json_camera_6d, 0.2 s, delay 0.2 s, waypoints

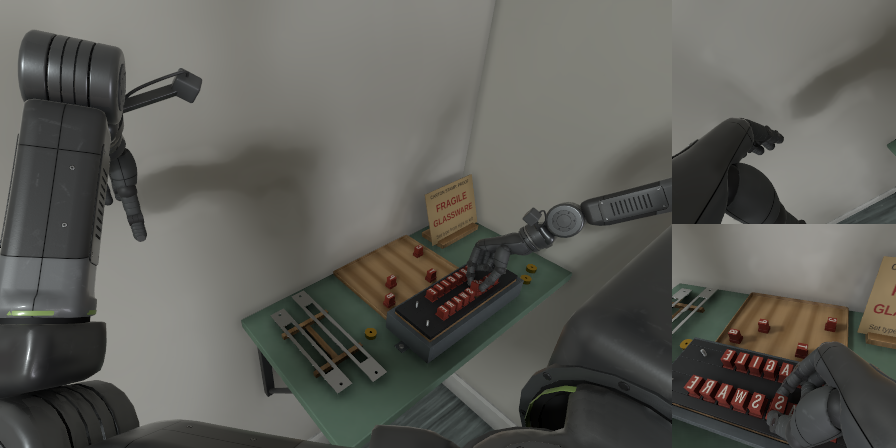R 314 130 918, -39 91 11, -59 -34 73, 6, tips 16 32 124, 16 60 125, 6 45 63, -10 42 56, -22 42 51. L -278 -16 547, 0 83 56, 61 44 -66, 96, tips 15 12 123, 21 -106 124, 4 -106 125, -13 -107 122, -28 -104 102. Base. Camera 704, 0 -83 -56
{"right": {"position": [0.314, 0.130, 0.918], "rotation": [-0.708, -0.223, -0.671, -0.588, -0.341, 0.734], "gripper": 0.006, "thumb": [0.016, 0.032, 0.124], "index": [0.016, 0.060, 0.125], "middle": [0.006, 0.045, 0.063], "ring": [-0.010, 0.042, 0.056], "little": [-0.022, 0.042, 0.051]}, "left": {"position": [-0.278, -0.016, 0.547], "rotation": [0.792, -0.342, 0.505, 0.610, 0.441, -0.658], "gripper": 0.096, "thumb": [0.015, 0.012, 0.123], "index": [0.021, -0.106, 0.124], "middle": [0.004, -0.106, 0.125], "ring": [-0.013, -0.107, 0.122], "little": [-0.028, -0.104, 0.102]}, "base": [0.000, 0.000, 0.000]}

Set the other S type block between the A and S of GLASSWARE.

{"right": {"position": [0.314, 0.133, 0.918], "rotation": [-0.727, -0.097, -0.680, -0.586, -0.427, 0.688], "gripper": 0.000, "thumb": [0.016, 0.046, 0.120], "index": [0.018, 0.047, 0.121], "middle": [0.006, 0.044, 0.064], "ring": [-0.010, 0.042, 0.056], "little": [-0.021, 0.041, 0.051]}, "left": {"position": [-0.278, -0.016, 0.547], "rotation": [0.792, -0.343, 0.506, 0.611, 0.438, -0.659], "gripper": 0.096, "thumb": [0.015, 0.012, 0.123], "index": [0.021, -0.106, 0.124], "middle": [0.004, -0.106, 0.125], "ring": [-0.013, -0.107, 0.122], "little": [-0.028, -0.104, 0.102]}, "base": [0.000, 0.000, 0.000]}
